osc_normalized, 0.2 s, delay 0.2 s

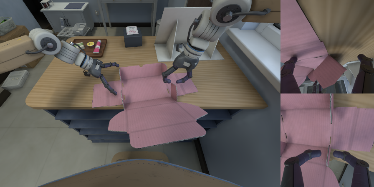R 421 -143 935, -4 20 -98, 17 -96 -21, 28, tips 0 -23 129, 0 22 130. L 497 120 880, 11 -67 -73, 99 3 12, 126, tips 0 88 137, 0 -88 138. Base. Head 0 54. Camera 98 1 1310, 58 0 -82, 0 -100 0

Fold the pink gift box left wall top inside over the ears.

[-0.004, 0.002, -0.025, 0.000, 0.000, 0.000, 0.61, 0.000, -0.007, 0.008, 0.000, 0.016, 0.008, 0.000, 0.000, 0.000, 0.000, 0.000, 0.000, -1.00, 0.000, 0.000, 0.000, 0.000, 0.000, 0.000, 0.000, 0.000, 0.000, 0.000, 0.000]
